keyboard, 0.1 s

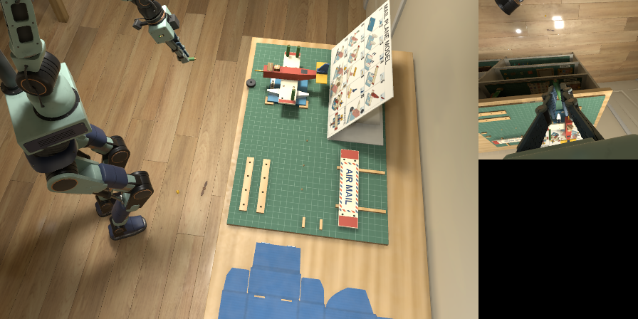R -202 1130 1060, 34 94 3, -8 -1 100, 11. Base. Camera 2176, -1 87 50, 100 1 0

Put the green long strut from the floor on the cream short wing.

> x3 B -4 -9 0.0
